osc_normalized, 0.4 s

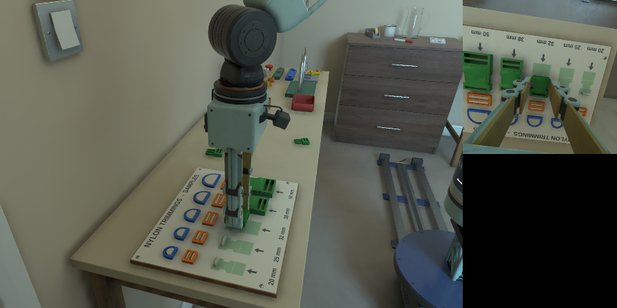R 746 612 53, 0 0 -100, 0 100 0, 40. Camera 605 1147 484, 24 -84 -48, -96 -28 1

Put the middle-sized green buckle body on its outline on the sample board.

[-0.001, 0.000, -0.082, 0.000, 0.000, 0.000, 0.61]
